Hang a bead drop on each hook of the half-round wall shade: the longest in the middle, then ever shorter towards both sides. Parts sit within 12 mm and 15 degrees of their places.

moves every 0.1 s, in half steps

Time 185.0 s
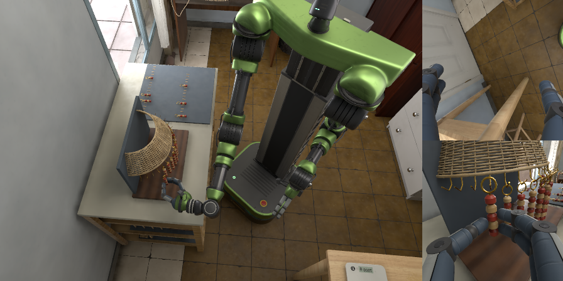C559 R451798374436510576577500564012t500486644i512514646m488514647e523769422 L584829356468585458551553568126t500575645i512426647m488426646e644778437

R490502519
R484504527
R480504528
R482504526
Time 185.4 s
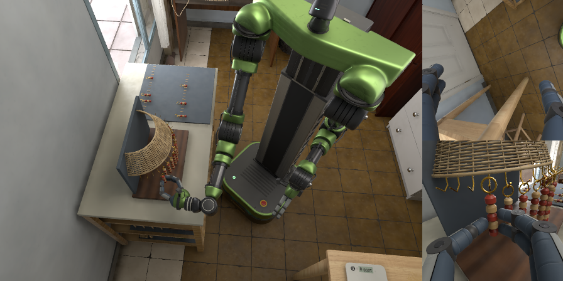C559 R449799377436510576577500564012t500486644i512514646m488514647e523771426 L584829356468585458551553568126t500575645i512426647m488426646e644778437

R483508523
R486510520500498500500
R489512517
R492514513
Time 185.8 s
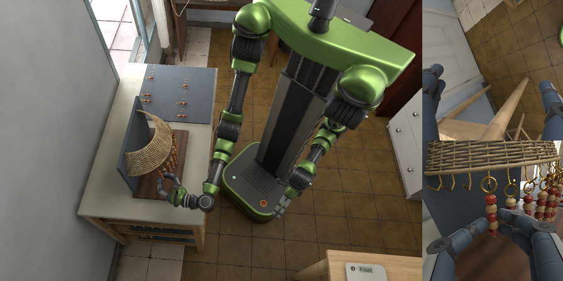C559 R446801380436510576576500565012t500486644i512514646m488514647e522773429 L584829356468585458551553568126t500575645i512426647m488426646e644778437

R493514511
hold
hold
hold
R502498499t500501500
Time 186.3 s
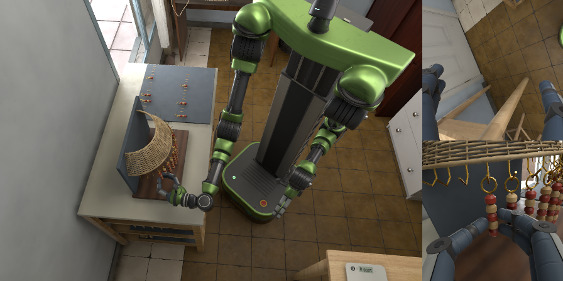C559 R445803382436510576576500565012t500486644i512514646m488514647e522774429 L584829356468585458551553568126t500575645i512426647m488426646e644778437

R505498496i500499500m500499500
R511498490t500499500i500501500m500501500
R519498481t500498500i500502500m500502500
R532500465
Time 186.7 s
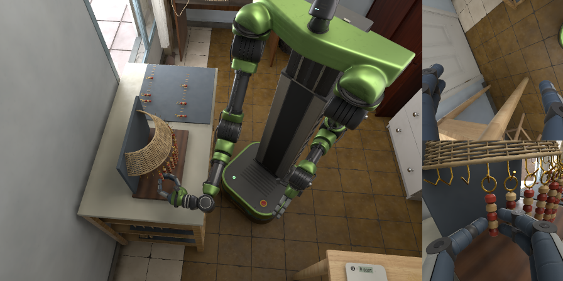C559 R447803380435510576576500565013t500485645i512515647m488515647e522772428 L584829356468585458551553568126t500575645i512426647m488426646e644778437

R543500453t500499500
R546504450494492502500i500501500m500501500
R543510455491482503500t500499501m500501500
R539518467486474507500
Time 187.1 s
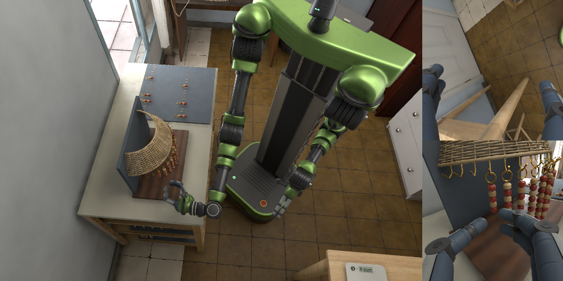C559 R454804371432511572573503568016t500484645i512516647m488516647e525769421 L584829356468585458551553568126t500575645i512426647m488426646e644778437

R536522476484468508500t500499501
R532524488482462509500t500499500
R526524497482460509500
R522522509481458507500
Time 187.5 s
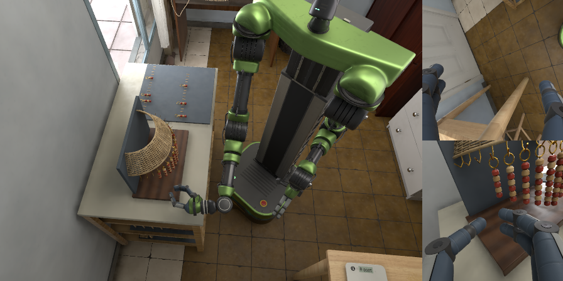C559 R460808367417514554556514582017t500482645i512517647m488517647e531777432 L584829356468585458551553568126t500575645i512426647m488426646e644778437

R519522517481458507500
R518520527481458507500
R517518534482458504500
R514516540484458504500
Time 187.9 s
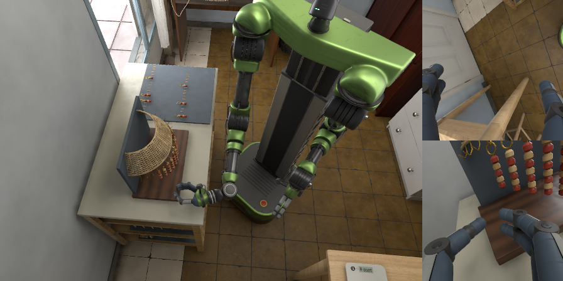C559 R463812370406516529532526591018t500482645i512517647m488517647e535786452 L584829356468585458551553568126t500575645i512426647m488426646e644778437

R514512544485458501500
R513508548485458499500
R514504550486458497500
R515502552489456493500
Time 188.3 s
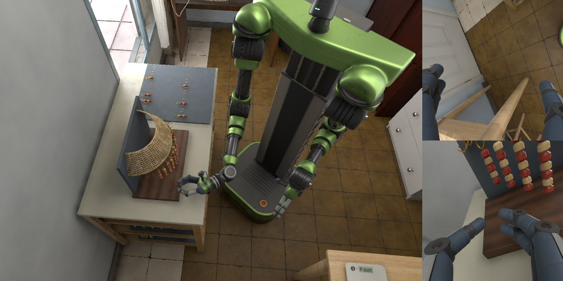C559 R465814377402519501508535593018t500482645i512517647m488517647e538790475 L584829356468585458551553568126t500575645i512426647m488426646e644778437

R516500551491456493500
R519498548493458488500
R522498543498460484500
R522496537501462478500
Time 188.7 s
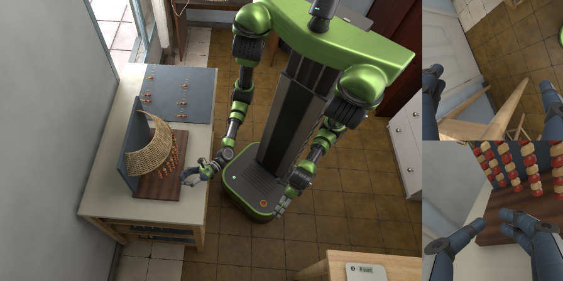C559 R468814385407526474486539591018t500482645i512517647m488517647e545788495 L584829357468585458551553568126t500575645i512426647m488426646e644778437

R524496532505464477500
R522496526506470476500
R520496520506476481500
R512496510504486488500
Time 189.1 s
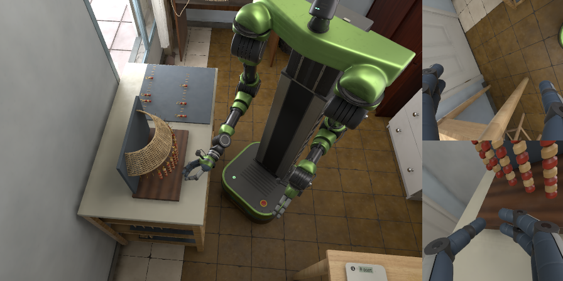C559 R472814390418540458474539588018t500482645i512517647m488517647e553785505 L584829357468585458551553568126t500575645i512426647m488426646e644778437

R506496504
hold
hold
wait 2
R502500499
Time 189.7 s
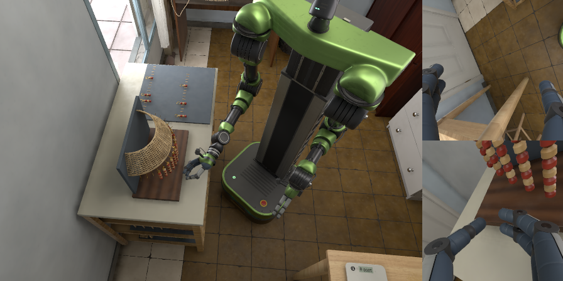C559 R473814391420542456472539588018t500482645i512517647m488517647e554785505 L584829357468585458551553568126t500575645i512426647m488426646e644778437

hold
hold
hold
R500500500 B497498500
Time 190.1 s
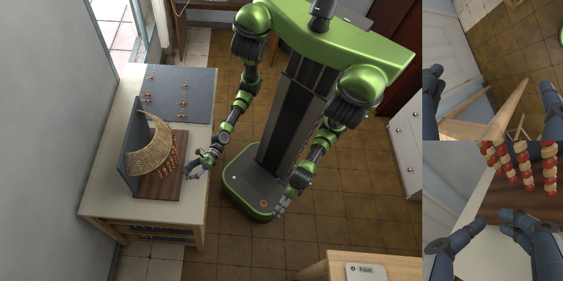C559 R473814391420542456472539588018t500482645i512517647m488517647e554785505 L584829357468585458551553568126t500575645i512426647m488426646e644778437

B490491500
B479481500
B469473501
B461466501
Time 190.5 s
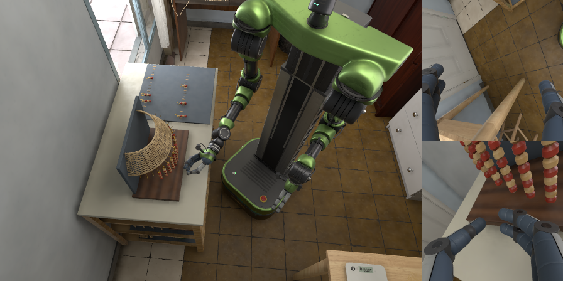C559 R474814400420542456472539588018t500482645i512517647m488517647e554785516 L585830366468585458551553568126t500575645i512426647m488426646e645778448

B456462501
B455461501
B458463501
B463467500
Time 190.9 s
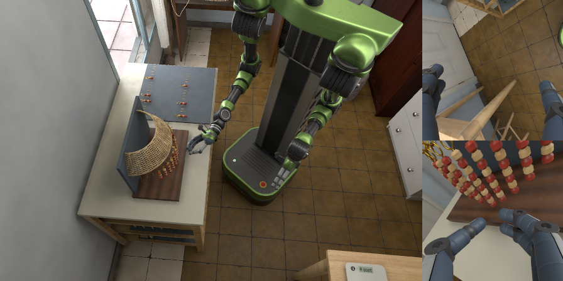C559 R476814427420542456472539588018t500482645i512517647m488517647e556785542 L587829394468585457551553568126t500575645i512426647m488426646e647778474

B470474500
B479482500
B490491500
hold
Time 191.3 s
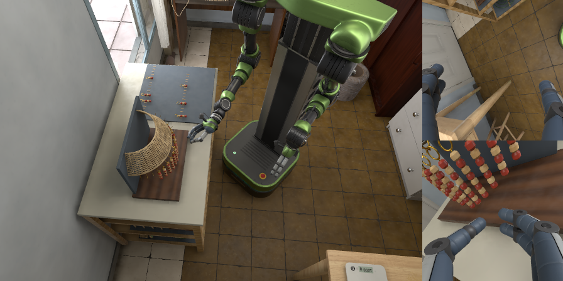C559 R477814441421541456472539587018t500482645i512517647m488517647e557785555 L588829407468585457551553567126t500575645i512426647m488426646e648778487

hold
hold
hold
hold
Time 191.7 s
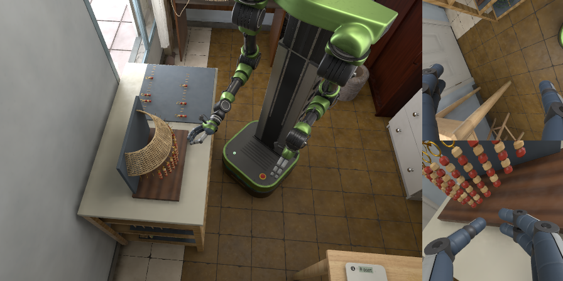C559 R477814439421542456472539588018t500482645i512517647m488517647e557785554 L588829405468585458551553568126t500575645i512426647m488426646e648778486

R501498504
hold
hold
R490500508504498494500
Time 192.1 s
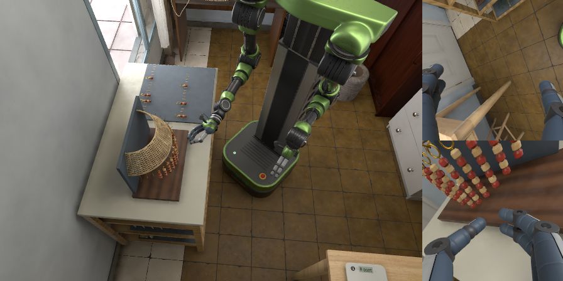C559 R477814439421542456472539588018t500482645i512517647m488517647e557785554 L588829406468585458551553568126t500575645i512426647m488426646e648778486

R478500521508496487500
R466502536513496478500
R457502545516498473500
R449504552519500470500
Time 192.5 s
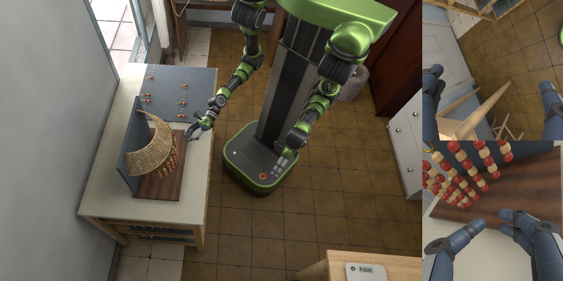C559 R472814444427553457474536590018t500482645i512517647m488517647e561785551 L588829406468585458551553568126t500575645i512426647m488426646e648778486

R444504558520502467500
R439504567522504467500
R435504574523508464500
R430502583521510465500
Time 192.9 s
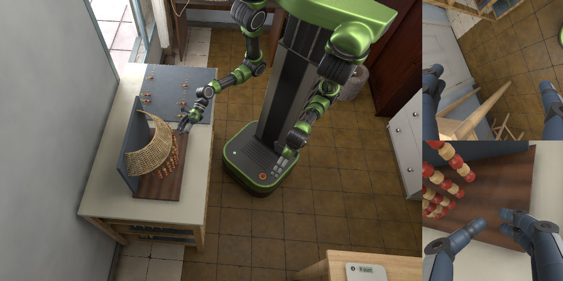C559 R461816456439572467483529594018t500482645i512517647m488517647e561787542 L588829406468585458551553568126t500575645i512426647m488426646e648778486

R424502591521510465500
R417500596519510465500
R414500599519510465500
R414500599518510466500
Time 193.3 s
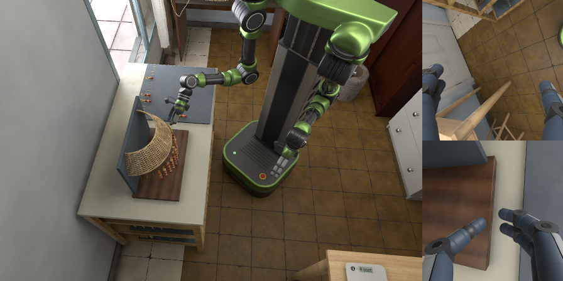C559 R446816473455587480494520598018t500482645i512517647m488517647e549789531 L588829406468585458551553568126t500575645i512426647m488426646e648778486

R414500599516508467500
R415502601514508467500
R415504601514508467500
R417508600514508467500
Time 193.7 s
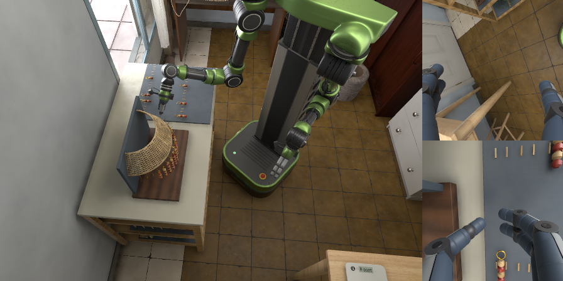C559 R431817491474596490502511599018t500482645i512517647m488517647e528789526 L588829406468585458551553568126t500575645i512426647m488426646e648778486

R420512597513506470500
R425514593511506471500
R432514584509504473500
R445512571507504478500
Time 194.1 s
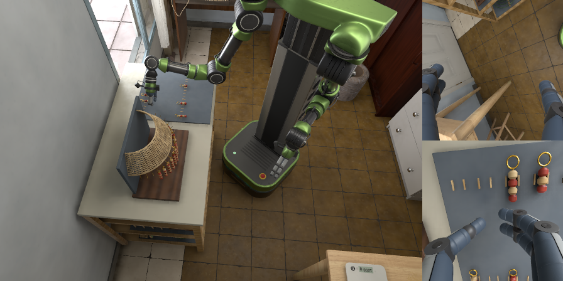C559 R417820508493600497507504600018t500482645i512517647m488517647e507783528 L587829406468585458551553568126t500575645i512426647m488426646e648778486

R456510556505504485500
R476506534503502490500
hold
hold
